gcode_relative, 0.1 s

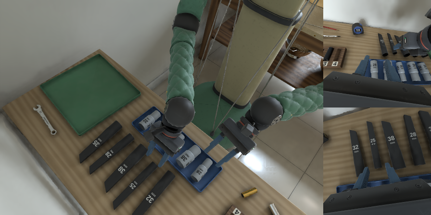R 810 125 75, 45 0 -89, 0 -100 0, 46. L 699 269 142, 80 -17 -58, -21 -98 0, 45. Camera 1034 328 837, -42 -36 -83, -69 72 4

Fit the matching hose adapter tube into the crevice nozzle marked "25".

T1 G91 G1 X6.7 Y0.2 Z-13.2
